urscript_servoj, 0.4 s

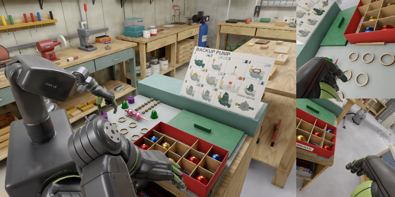R joints 144 78 -72 142 -59 108 -110, 216 -258 1125, 0 0 -100, 100 0 0, 96, tips 15 -12 123, 21 106 124, 4 106 125, -13 107 122, -28 104 102. L joints 107 104 -80 141 101 -73 16, 292 309 997, -2 -4 -100, -92 40 0, 30, tips 15 -16 124, 15 -78 125, 6 -44 74, -10 -40 66, -21 -39 60. Torso joints 344. Base. Camera 72 -526 1531, 41 77 -48, 87 -49 -3
servoj([2.5216, 1.3654, -1.2518, 2.4817, -1.0228, 1.8824, -1.9268]) # right
rq_move(0) # right
set_thumb([0.015, -0.012, 0.123]) # right
set_index([0.021, 0.106, 0.124]) # right
set_middle([0.004, 0.106, 0.125]) # right
set_ring([-0.013, 0.107, 0.122]) # right
set_little([-0.028, 0.104, 0.102]) # right
servoj([1.8690, 1.8194, -1.4023, 2.4569, 1.7555, -1.2769, 0.2863]) # left
rq_move(175) # left
set_thumb([0.015, -0.016, 0.124]) # left
set_index([0.015, -0.078, 0.125]) # left
set_middle([0.006, -0.044, 0.074]) # left
set_ring([-0.010, -0.040, 0.066]) # left
set_little([-0.021, -0.039, 0.060]) # left
set_torso([0.344])
set_base([0.000, 0.000, 0.0000])

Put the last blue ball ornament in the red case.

servoj([2.5227, 1.3638, -1.2514, 2.4807, -1.0226, 1.8836, -1.9264]) # right
servoj([1.9261, 2.1560, -1.4306, 2.3454, 1.9180, -1.3928, -0.1550]) # left
set_middle([0.006, -0.044, 0.073]) # left
set_little([-0.021, -0.039, 0.059]) # left
